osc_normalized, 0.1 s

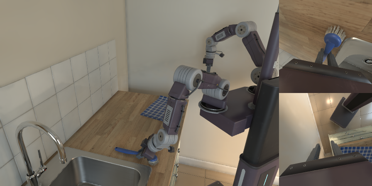R 454 -154 201, 0 -1 -100, -70 71 0, 44. L 113 594 25, 61 19 -77, -61 74 -30, 17. Camera -604 945 744, 81 -40 -43, -45 -89 -1

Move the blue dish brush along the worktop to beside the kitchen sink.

[0.000, 0.000, 0.000, 0.000, 0.000, 0.000, 0.20, 0.000, 0.000, 0.000, 0.000, 0.000, 0.000, 0.98]
